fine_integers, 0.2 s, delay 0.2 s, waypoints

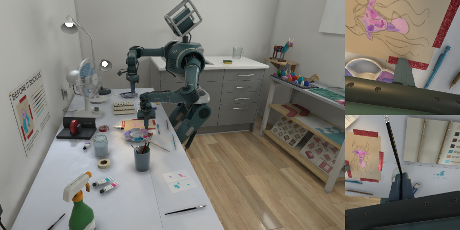R 408 46 177, 0 0 -100, 31 -95 0, 3. L 347 291 14, -1 -7 -100, -100 3 0, 0. Base. Camera 499 1554 685, -22 -88 -42, -97 23 3
40764,4604,17731,-31001,-4905,19,327,34687,29076,1362,21464,-22204,679,0,0,0,0

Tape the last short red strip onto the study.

40754,4628,17763,-31002,-4897,17,0,33427,28964,962,21987,-22751,-436,45,-8,20,2
